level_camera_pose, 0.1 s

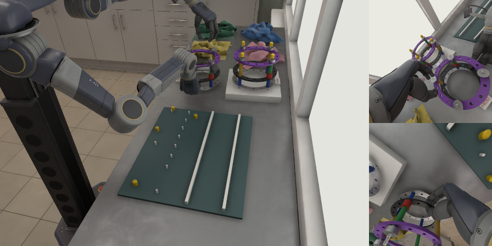R 27 588 1035, 19 31 93, -6 95 -30, 0, tips 15 39 123, 23 54 125, 6 53 126, -10 43 56, -22 42 51. L 70 451 1171, 0 100 0, -85 0 52, 34, tips 15 -22 124, 24 -72 126, 7 -72 125, -10 -40 66, -22 -39 60. Base. Camera 641, -3 62 79, 100 4 0
R507647509519531593494595470000t500500500i500500500m500500500r500500500l500500500 L517613543500600500415500552034t500500500i500500500m500500500r500500500l500500500 B500500500

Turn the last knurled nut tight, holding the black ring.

Rt504526488i499491497m498476482r500499500 L509613544500600500408500539035i500499499
